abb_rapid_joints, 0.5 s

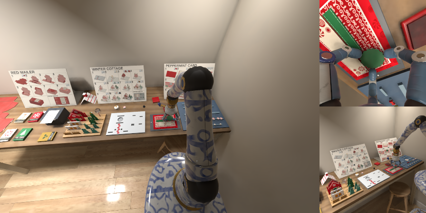R joints -1 37 2 109 -1 34 64, 504 25 16, 0 1 -100, 49 -87 -1, 50, tips 0 -33 135, 29 16 135, -29 16 134. Torso joints 505. Base. Head -5 49. Camera 18 144 726, 65 -6 -76, -9 -100 0
MoveAbsJ [-1.0,36.8,2.3,108.8,-1.4,34.3,64.4], vmax, fine, tool0;
g_MoveTo 50.1;
Set_thumb [0.0,-33.0,134.6];
Set_index [28.9,16.5,134.6];
Set_middle [-28.6,16.2,134.2];
Set_torso [505.0];
Set_base [0.0,0.0,0.0];
Set_head [-4.9,49.2];

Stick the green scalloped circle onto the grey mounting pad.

MoveAbsJ [-1.4,36.2,2.0,108.7,-1.6,35.0,64.7], vmax, fine, tool0;
g_MoveTo 26.3;
Set_thumb [0.0,-21.2,133.1];
Set_index [17.6,10.2,133.2];
Set_middle [-16.9,10.0,132.8];
